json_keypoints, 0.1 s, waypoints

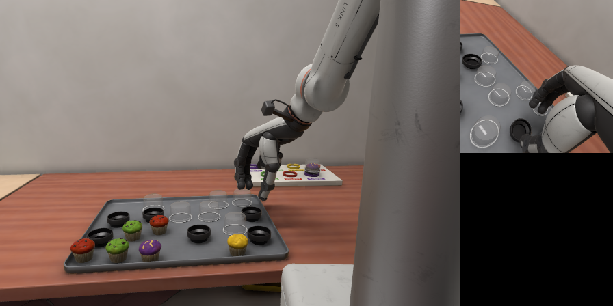R 525 207 889, -2 14 -99, 85 52 6, 54, tips 21 28 177, 34 104 178, 9 104 178, -14 57 94, -30 55 84. Base. Camera -215 249 1143, 97 2 -22, 3 -100 0
{"arm": {"points": [527.0, 189.6, 1007.4, 493.2, 187.2, 886.4, 556.4, 225.9, 890.8], "thumb": [21.3, 28.4, 176.9], "index": [33.9, 103.9, 178.4], "middle": [9.0, 104.1, 177.9], "ring": [-14.1, 57.1, 93.9], "little": [-30.5, 55.4, 84.4]}, "base": [0.0, 0.0, 0.000]}

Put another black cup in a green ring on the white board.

{"arm": {"points": [525.7, 191.2, 994.8, 491.4, 189.7, 874.0, 554.7, 228.6, 878.4], "thumb": [21.5, 27.7, 176.9], "index": [33.9, 103.2, 178.4], "ring": [-14.2, 57.1, 94.1], "little": [-29.5, 55.5, 84.1]}, "base": [-0.3, 0.4, 0.000]}
